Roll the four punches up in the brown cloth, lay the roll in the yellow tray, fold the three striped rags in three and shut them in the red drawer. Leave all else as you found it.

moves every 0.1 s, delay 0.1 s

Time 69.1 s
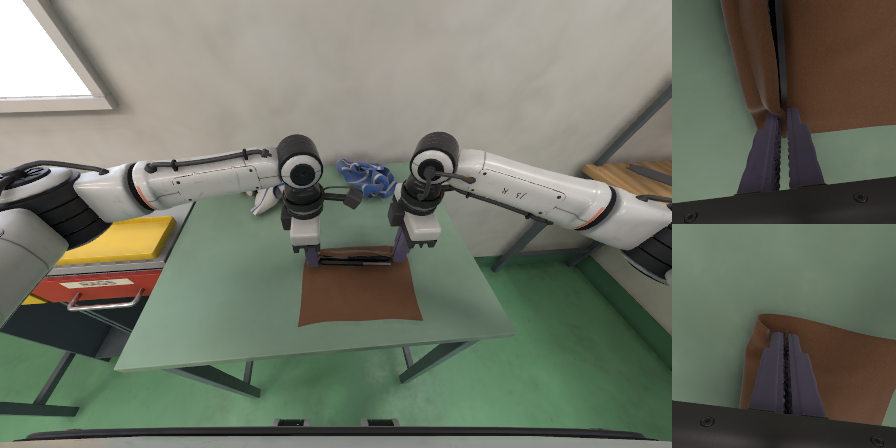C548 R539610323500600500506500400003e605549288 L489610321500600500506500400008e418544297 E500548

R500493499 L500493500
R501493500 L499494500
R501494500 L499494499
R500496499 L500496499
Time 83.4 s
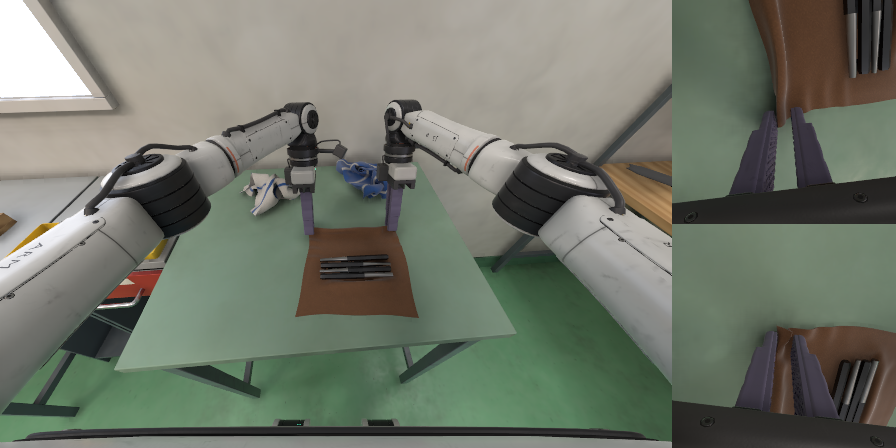C548 R539611348502594466505466406016e567542301 L485611344502594466506466406016e449542301 E500548

R499487505505500501506 L499487505504500500506
R500482503508500500500 L499482504508500500500
R500479499512500500500 L500480500512500501508
R501478492514500501500 L501478492514500501500e456488497
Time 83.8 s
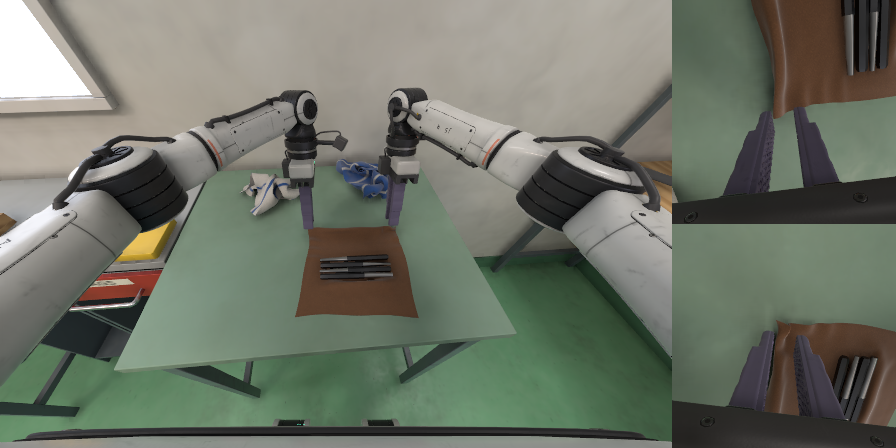C548 R539603349502598478506478403022e579539300 L485603345501598478506478403024e438539301 E500548

R501479485513500502500 L502479484514500500500
R501487487508500501500 L501487486508500500500
R500496495503500500503 L501495495502500500500
hold
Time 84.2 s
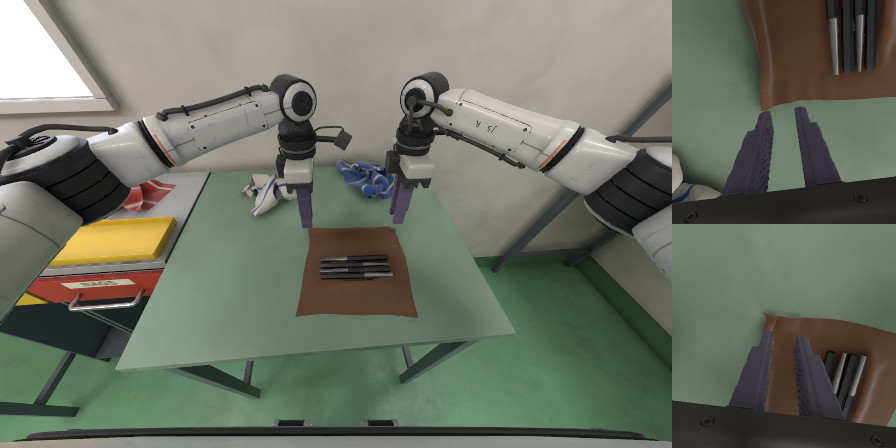C548 R540598345501600492506492400022e592538297 L486597341500600492506492401024e427536300 E500548

L500501500
hold
hold
hold
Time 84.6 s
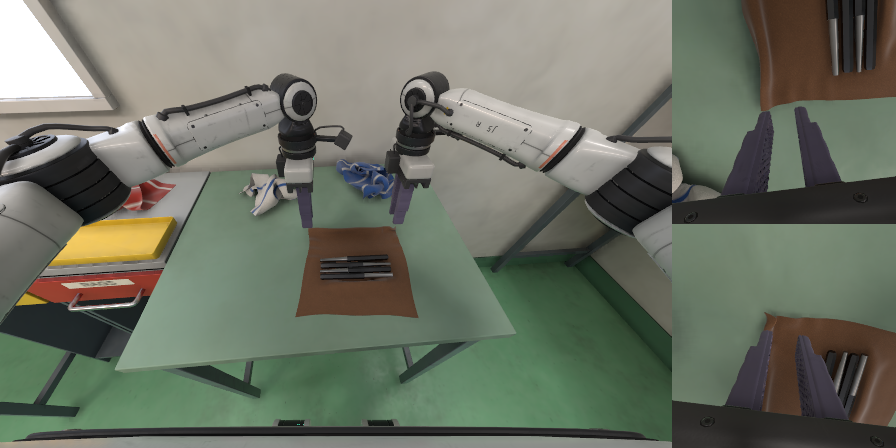C548 R540598344501600492506492401025e591538297 L486598341500600491506491401024e427536300 E500548

R500500499
hold
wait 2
R506498499 L507500498501500500500
R512497497 L514500496501500500503
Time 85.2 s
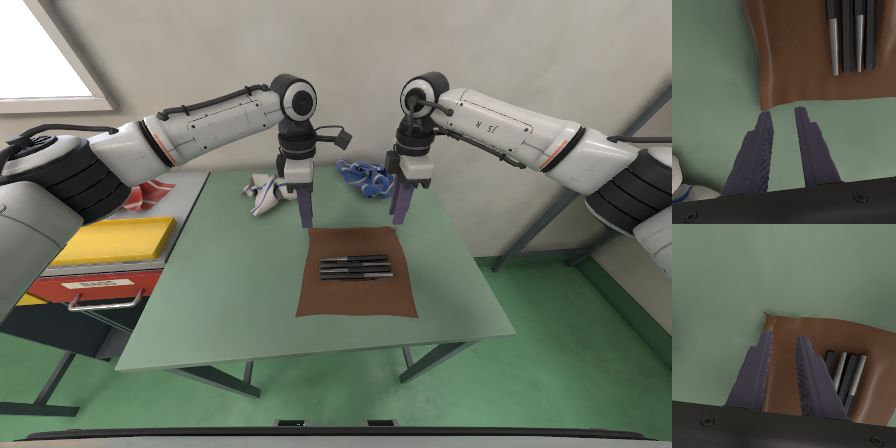C548 R540598344501600492506491401025e592538296 L486598341500600491506491401024e427536300 E500548

R515496494500498501500 L518500495501500500500
R515496492500495501500 L519501494502500500500
R515497490500490500500 L520501493
R515497488500484500500 L521502492501501500500
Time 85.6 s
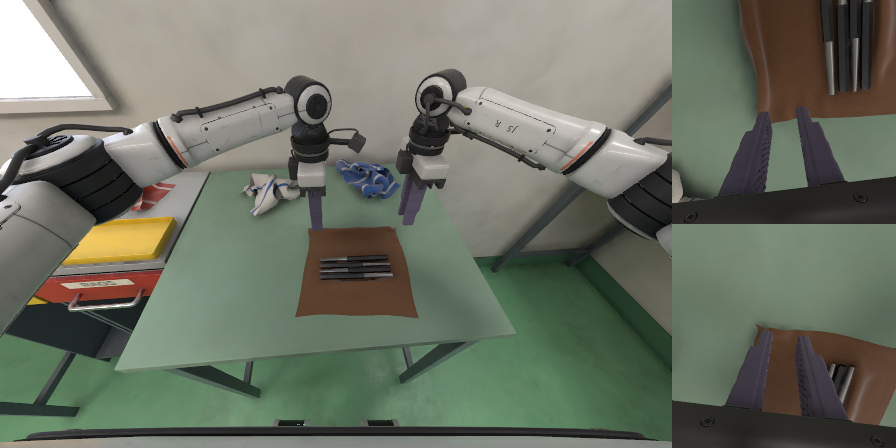C548 R546596341500600492512492401025e599537293 L494598338500600494506494400027e432537301 E500548

R515497486500482501500 L522502492501501500500
R514497484501481501500 L523503491502500500500
R513498482501481501500 L522504490e513499501
R512499481500481501500 L521505489501500500503
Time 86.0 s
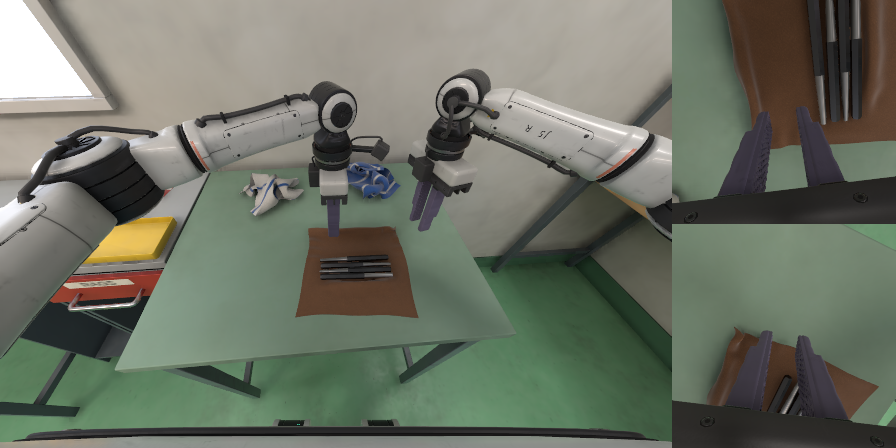C548 R553595335501600494539494408025e608537288 L504599335500600496506496400027e439537301 E500548

R511499480500481501500 L521506490502501500500
R510499479500481500500 L519509491
R509500478500482500500 L516512492501500499500
R507501478500482501500 L513514493501500499500
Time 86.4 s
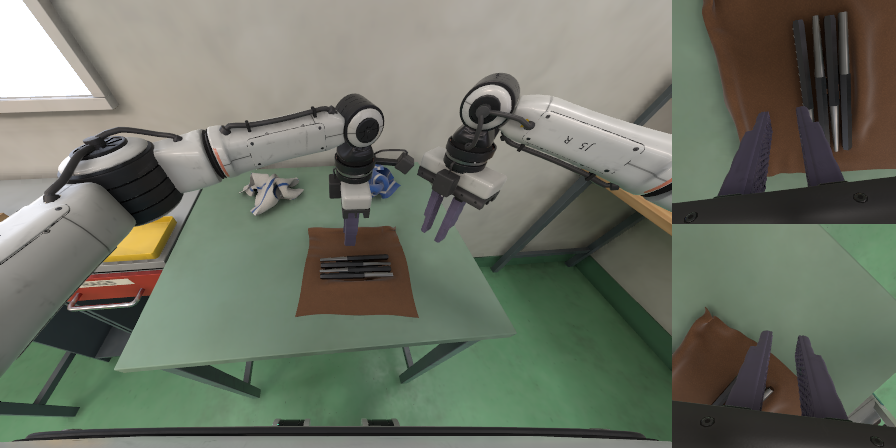C548 R557594326502600495564495423025e615537282 L512602330500600498505498400030e444539301 E500548

R506501478500481501500 L508515495502500500500
R505500477501481501500 L505514497
R504500478501481501500 L502510499
R503501478500481501500 L500506499
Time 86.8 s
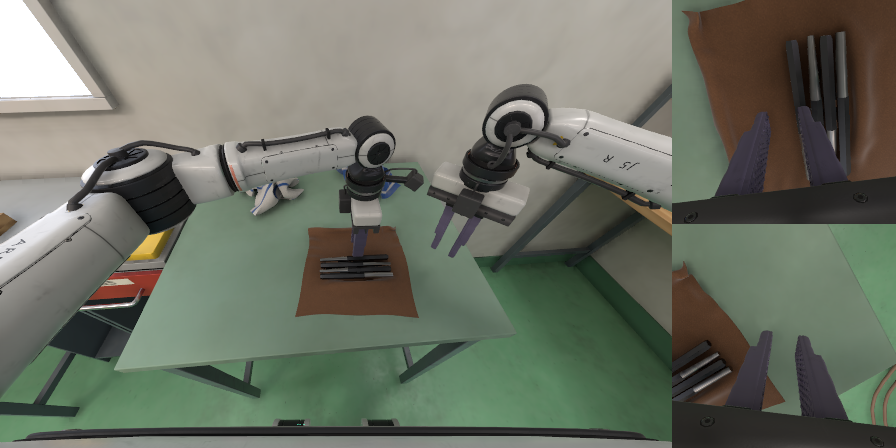C548 R560594316502600498583497445025e622538275 L516608328500600500505500400030e446542301 E500548

R502502479500482501500 L500504500
R501502480500482501500 L500503500
R500501481500481501500 L500502500
R499501483500481501500
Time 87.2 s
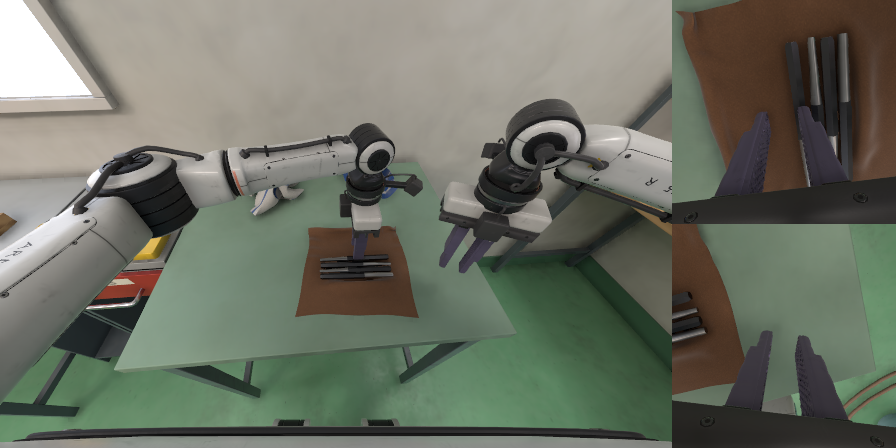C548 R561595307501600499596499471025e626538270 L516610328500600500505500400029e446543301 E500548

R499501484500481501500
R498502486500483500500
R499501492500490500500
hold
